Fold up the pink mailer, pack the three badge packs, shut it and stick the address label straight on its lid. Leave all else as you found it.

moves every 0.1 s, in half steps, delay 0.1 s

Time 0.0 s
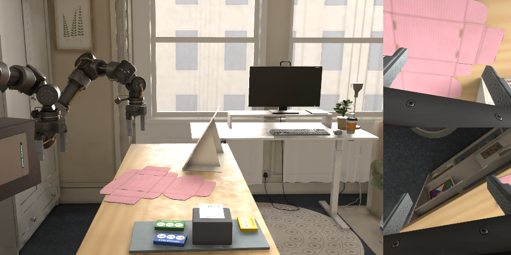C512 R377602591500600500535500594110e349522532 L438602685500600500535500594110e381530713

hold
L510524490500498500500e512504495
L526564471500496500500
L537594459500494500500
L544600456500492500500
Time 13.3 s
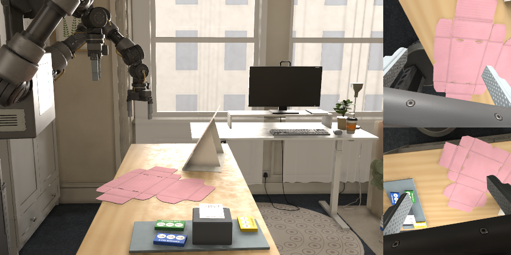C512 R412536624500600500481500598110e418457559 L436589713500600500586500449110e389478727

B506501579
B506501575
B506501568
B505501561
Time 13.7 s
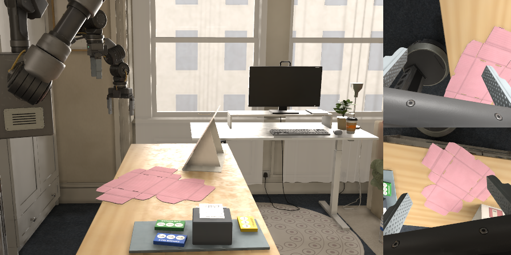C512 R406536642500600500459500591110e428457580 L409589734500600500595500470110e361478737

B505501554
L502498497 B504501546
L502498497 B503500537
B502500527
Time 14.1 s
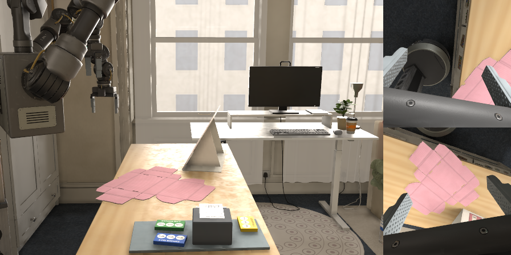C512 R401536653500600500445500583110e432457596 L389589745500600500599500486110e340478739

B501500516
R504500498 L504500498
hold
L504498498
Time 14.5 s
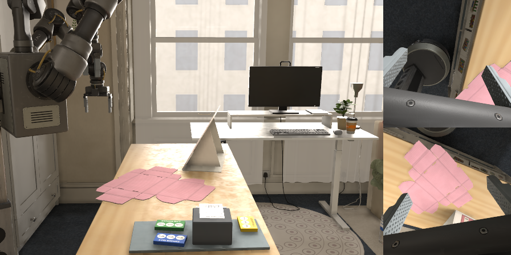C512 R398536657500600500440500580110e432457601 L381589748500600500600500492110e333478739

hold
hold
hold
hold
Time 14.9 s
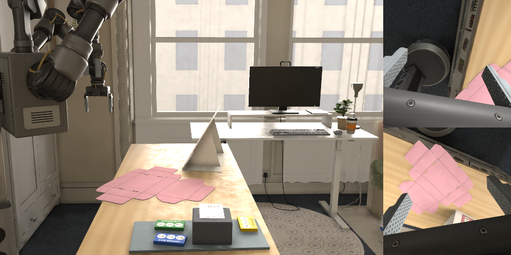C512 R399536656500600500440500580110e432457601 L382589747500600500600500492110e334478739

L500500500
hold
hold
R540532502503514499460 L460484530502484492460e418520527
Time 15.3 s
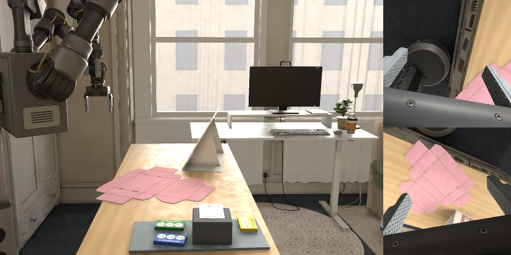C512 R399536656500600500440500580110e432457601 L382589747500600500600500492110e334478739

R580566505504530500460 L418468562502470485460e344538539
R600584507506536501460 L395462578502462480460e317542526
R599582508507536500460 L394466575500462479460e335530498
R601580505508536498460 L392478567498458476460e334546488
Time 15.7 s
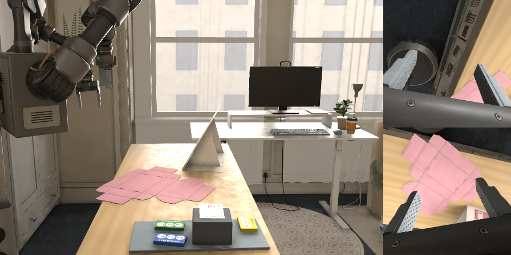C512 R414549658500600503457497590073e444463601 L366583760511599502599489512077e309484745

R599576499507536500460 L397494551494456474460
R581562500507530500460 L425518522489464475460
R558548503505522499463 L458538497486476480460
R550540506504518498500 L476548486485480482500e437582494
